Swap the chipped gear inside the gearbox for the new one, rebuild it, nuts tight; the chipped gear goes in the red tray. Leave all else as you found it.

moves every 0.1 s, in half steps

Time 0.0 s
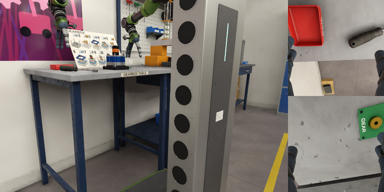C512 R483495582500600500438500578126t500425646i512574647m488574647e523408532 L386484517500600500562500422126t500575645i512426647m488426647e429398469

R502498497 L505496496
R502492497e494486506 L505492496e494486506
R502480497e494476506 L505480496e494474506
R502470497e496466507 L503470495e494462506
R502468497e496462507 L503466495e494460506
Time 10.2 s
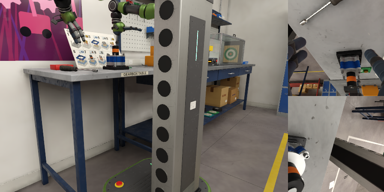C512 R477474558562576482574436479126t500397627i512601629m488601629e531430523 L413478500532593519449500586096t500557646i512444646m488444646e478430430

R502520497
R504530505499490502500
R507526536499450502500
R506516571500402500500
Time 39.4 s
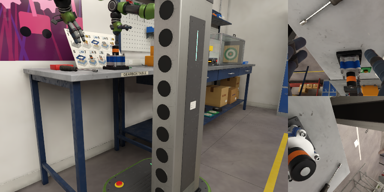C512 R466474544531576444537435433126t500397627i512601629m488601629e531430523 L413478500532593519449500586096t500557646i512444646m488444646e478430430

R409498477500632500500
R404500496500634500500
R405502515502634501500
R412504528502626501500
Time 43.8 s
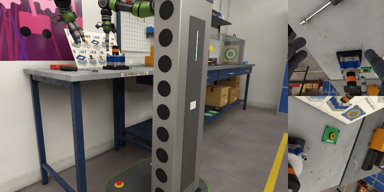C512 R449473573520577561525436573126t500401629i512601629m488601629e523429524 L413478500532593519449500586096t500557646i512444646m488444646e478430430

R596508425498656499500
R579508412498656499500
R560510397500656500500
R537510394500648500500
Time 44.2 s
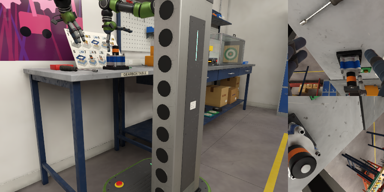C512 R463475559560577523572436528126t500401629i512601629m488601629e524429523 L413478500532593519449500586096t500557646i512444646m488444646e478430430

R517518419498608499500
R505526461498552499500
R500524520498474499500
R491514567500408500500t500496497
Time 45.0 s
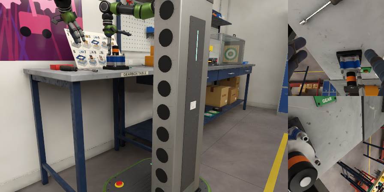C512 R460479567548577543556436552126t500399629i512601629m488601629e524429523 L413478500532593519449500586096t500557646i512444646m488444646e478430430

R392496551500338503500
R382496525500338503500t500493493
R378496497499338502500
R381496471498336503500
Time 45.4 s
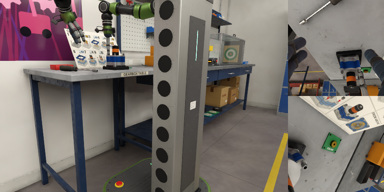C512 R441479575497576564494435576126t500399629i512601629m488601629e523429523 L413478500532593519449500586096t500557646i512444646m488444646e478430430

R392496444498336503500t500493492
R404498421496336502500t500492491
R425498401497338500500
R449496387497338500500t500490490
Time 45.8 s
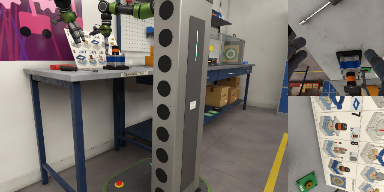C512 R423479565447576537437436543126t500401630i512601629m488601629e523429523 L413478500532593519449500586096t500557646i512444646m488444646e478430430

R473496378497338500500
R503496376497338500500t500489489
R533498379497338498500t500490489
R561498388498338496500
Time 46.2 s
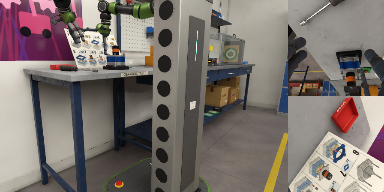C512 R419479544437575481428434477126t500398628i512601629m488601629e524429523 L413478500532593519449500586096t500557646i512444646m488444646e478430430

R585500404501338496500t500491489
R602500424501340496500t500490488
R616498448501340496500t500489486
R622498473501340496500t500487484
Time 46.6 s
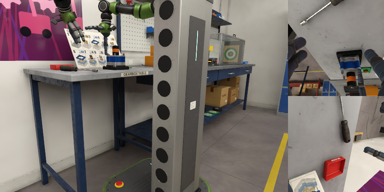C512 R433479529475576440473435429126t500401631i512601629m488601629e524429523 L413478500532593519449500586096t500557646i512444646m488444646e478430430

R626498501501338498500t500488484
R622498529501338498500t500490486
R614500555503338500500t500491488
R596496572503346500500t500491487
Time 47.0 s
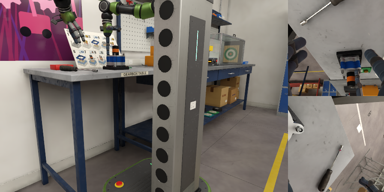C512 R454479530532576443539435434126t500402632i512601629m488601629e525429523 L413478500532593519449500586096t500557646i512444646m488444646e478430430

R565486560503388500500t500490486
R532474537t500489486
R508474516t500491487
Rt500492489
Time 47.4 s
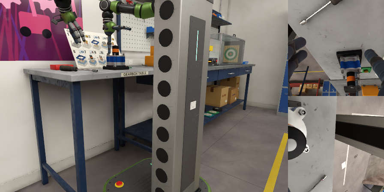C512 R463476538555576465564435460126t500398628i512601629m488601629e525429523 L413478500532593519449500586096t500557646i512444646m488444646e478430430

Rt500493490
Rt500501500
Rt500504503
Rt500505504
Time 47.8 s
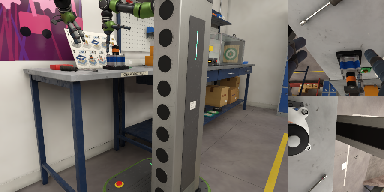C512 R462475539555576466565435460126t500396626i512601629m488601629e524429523 L413478500532593519449500586096t500557646i512444646m488444646e478430430

hold
R499498494500508500500
R479498471500550500500t500497498
R452498448500598500500
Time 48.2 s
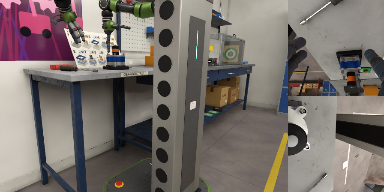C512 R461475537552576462562436456126t500399628i512601629m488601629e524429523 L413478500532593519449500586096t500557646i512444646m488444646e478430430

R424498438500636500500
R404498448500652500500
R391498471500658500500
R385498495500660500500
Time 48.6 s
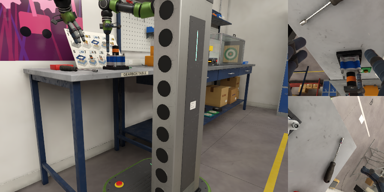C512 R446475528511577437512436424126t500397627i512601629m488601629e524429523 L413478500532593519449500586096t500557646i512444646m488444646e478430430

R387500521500660500500
R393500546500660500500
R405500570502662501500
R425498591502662501500
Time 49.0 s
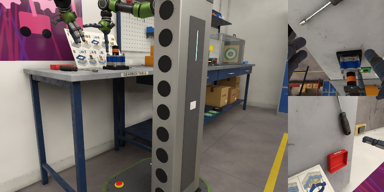C512 R427475534458577452448436443126t500397627i512601629m488601629e523429523 L413478500532593519449500586096t500557646i512444646m488444646e478430430

R446498605502662501500
R473496613500660503500
R499498616502660501500
R525498615500660500500
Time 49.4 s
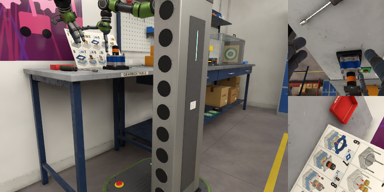C512 R419475552436577504423436505126t500397627i512601629m488601629e523429523 L413478500532593519449500586096t500557646i512444646m488444646e478430430

R551498608500660500500
R573498595500660500500
R592500577500660500500
R605500554501660498500
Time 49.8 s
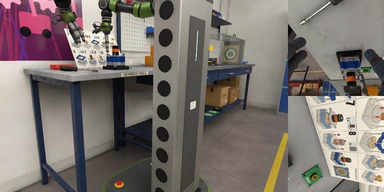C512 R429475570463577552456436563126t500397627i512601629m488601629e523429523 L413478500532593519449500586096t500557646i512444646m488444646e478430430

R615498528501660498500
R619498504501660498500
R618498475501662498500
R612500450500662500500
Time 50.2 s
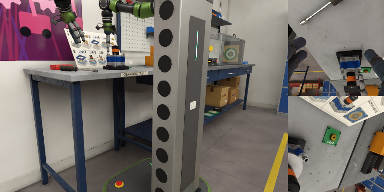C512 R449475573518577561522436574126t500397627i512601629m488601629e524429523 L413478500532593519449500586096t500557646i512444646m488444646e478430430

R599500428500662500500
R580500410500660500500
R558500396498660499500
R533502392498652499500
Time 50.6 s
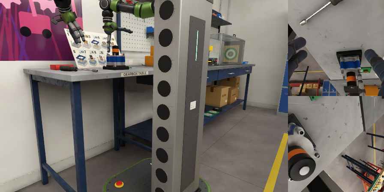C512 R464475560559577524571436529126t500397627i512601629m488601629e525429523 L413478500532593519449500586096t500557646i512444646m488444646e478430430

R513512419498610499500
R505522458500554500500
R501522518500474500500
R493516568500408500500
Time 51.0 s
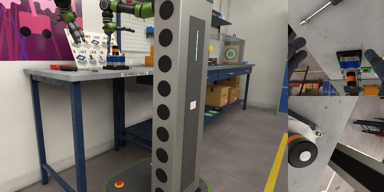C512 R465477550563578498578437497126t500398628i512601629m488601629e526429523 L413478500532593519449500586096t500557646i512444646m488444646e478429430

R478512597501364496500
R456512603502346494500
R432510594503340492500t500499498
R413510577505338494500
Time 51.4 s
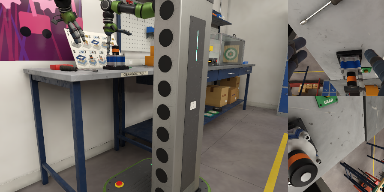C512 R459477566545579542559439552126t500397627i512601629m488601629e526429523 L413478500532593519449500586096t500557646i512444646m488444646e478430430

R397510554506336492500
R391508529509336495500
R387508506511336496500
R391510481510338497500
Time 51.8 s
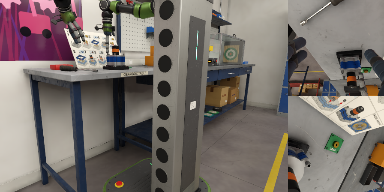C512 R440477573494579561496439579126t500399628i512601629m488601629e524429524 L413478500532593519449500586096t500557646i512444646m488444646e478430430

R398510456510338500500t500497497
R409510434509338502500
R426510412509336505500t500496496
R448510397508336506500
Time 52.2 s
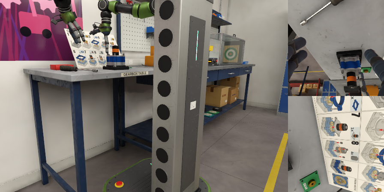C512 R423477564449579534436438547126t500398627i512601629m488601629e522429524 L413478500532593519449500586096t500557646i512444646m488444646e478430430

R474510386507336508500
R499510383504336508500
R525512386504336508500t500496496
R551512392501336508500
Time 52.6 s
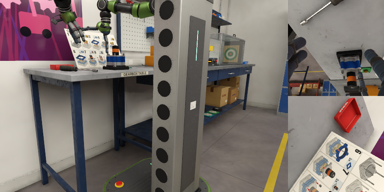C512 R420477544441579482424438479126t500398628i512601629m488601629e522428524 L413478500532593519449500586096t500557646i512444646m488444646e478430430

R574510405498336509500
R594512424497334508500
R610512443495334506500t500495495
R620512469494334505500
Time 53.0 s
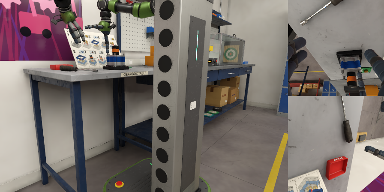C512 R434477529477579443469439427126t500398628i512601629m488601629e523429523 L413478500532593519449500586096t500557646i512444646m488444646e478430430

R622512496492336504500
R621510523490336503500t500495495
R612510549490336500500
R595508566490344497500t500494495
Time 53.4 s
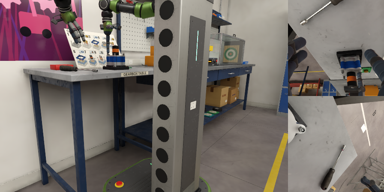C512 R454477531530579447538439431126t500398627i512601629m488601629e525429522 L413478500532593519449500586096t500557646i512444646m488444646e478430430

R564496557491386495500
R535486537494434495500
R512484517
hold
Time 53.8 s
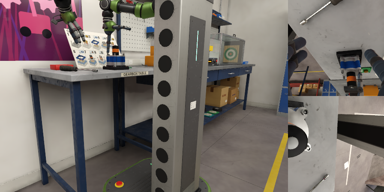C512 R462476538553578466565437458126t500393623i512601629m488601629e525429522 L413478500532593519449500586096t500557646i512444646m488444646e478430430

R503494500t500503502
Rt500504504
hold
Rt500501501
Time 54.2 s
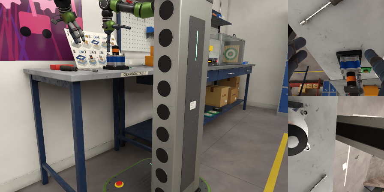C512 R462475538554577466565436459126t500396626i512601629m488601629e525429523 L413478500532593519449500586096t500557646i512444646m488444646e478430430

R489498484498526499500
R463498459498574499500
R434500441500620500500
R410500440500648500500
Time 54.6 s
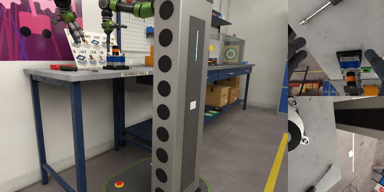C512 R457475533542576451549435442126t500397627i512601629m488601629e524429523 L413478500532593519449500586096t500557646i512444646m488444646e478430430

R395500459500656500500
R387498483500660500500
R384498509500660500500
R389498535500662500500
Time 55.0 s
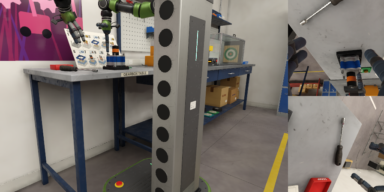C512 R438475528489577437486436425126t500397627i512601629m488601629e524429523 L413478500532593519449500586096t500557646i512444646m488444646e478430430

R402498558500660503500
R416500579502660501500
R435500597502660501500
R458500609500660500500
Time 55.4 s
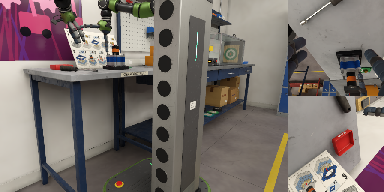C512 R422475540444577469432436464126t500397627i512601629m488601629e523429523 L413478500532593519449500586096t500557646i512444646m488444646e478430430

R485500617500662500500
R512498618500662500500
R540498612502662501500
R561498601503660500500
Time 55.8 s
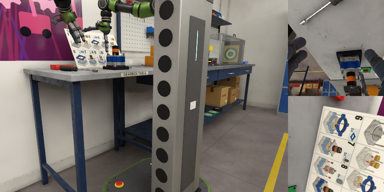C512 R421475560441577525430436531126t500397627i512601629m488601629e523429523 L413478500532593519449500586096t500557646i512444646m488444646e478430430

R583500585501660498500
R601498566500660500500
R612500541500660500500
R619498516501660498500
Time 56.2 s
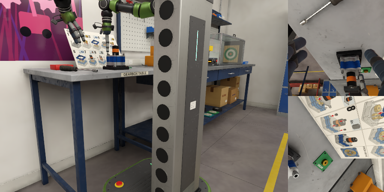C512 R436475573483577561480436574126t500397627i512601629m488601629e524429523 L413478500532593519449500586096t500557646i512444646m488444646e478430430

R619498491501660498500
R614498464501660498500
R605500440500660500500
R589500417500660500500
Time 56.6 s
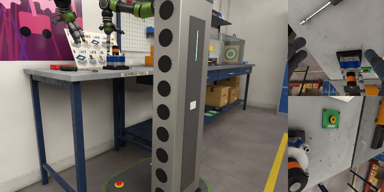C512 R456475570537577552545436562126t500397627i512601629m488601629e524429523 L413478500532593519449500586096t500557646i512444646m488444646e478430430

R568500399498662499500
R544500387498662499500
R522506403498634499500
R506518436498586499500
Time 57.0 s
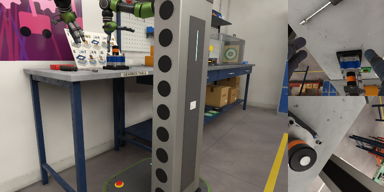C512 R466475552564577504577436505126t500397627i512601629m488601629e525429523 L413478500532593519449500586096t500557646i512444646m488444646e478430430

R503524490500514500500
R497518546500438500500
R488516584501382498500
R467512601502352494500t500498498
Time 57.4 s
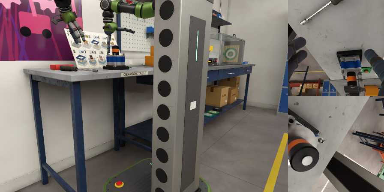C512 R465477555560579512577438515126t500398628i512601629m488601629e526429523 L414478500532593519449500586096t500557646i512444646m488444646e478429430

R443510600503342492500
R421512588503338492500t500498498
R405510568506338492500t500498498
R393512544506338495500
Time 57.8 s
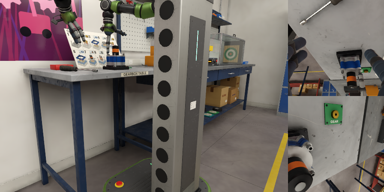C512 R453477571528579554539439569126t500397627i512601629m488601629e525429523 L413478500532593519449500586096t500557646i512444646m488444646e478430430

R388510517508338496500
R385510489510336497500
R390510463511336499500
R401510438510336500500t500498498
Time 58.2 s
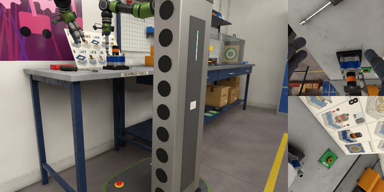C512 R433477572475579556470439573126t500397627i512601629m488601629e523429524 L413478500532593519449500586096t500557646i512444646m488444646e478430430

R419512419509338502500
R439512402506338505500
R462512389505336506500
R490510383504336508500
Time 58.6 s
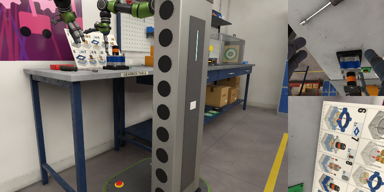C512 R420477557440579515425439523126t500397627i512601629m488601629e521428524 L413478500532593519449500586096t500557646i512444646m488444646e478430430

R514512381504336508500
R543512386503336510500
R564512398500336510500
R585512414497336508500
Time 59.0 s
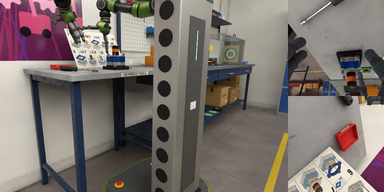C512 R423477537450579463435438455126t500397627i512601629m488601629e522429523 L413478500532593519449500586096t500557646i512444646m488444646e478430430

R601512434495336506500
R616510458492336507500
R623510484491334505500
R625512511490334503500
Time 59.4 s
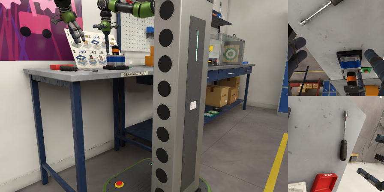C512 R441477528497579438495438421126t500398627i512601629m488601629e524429523 L413478500532593519449500586096t500557646i512444646m488444646e478430430

R619512536492336501500t500497497
R607512561491336498500
R581504562491364495500
R550492549491410495500
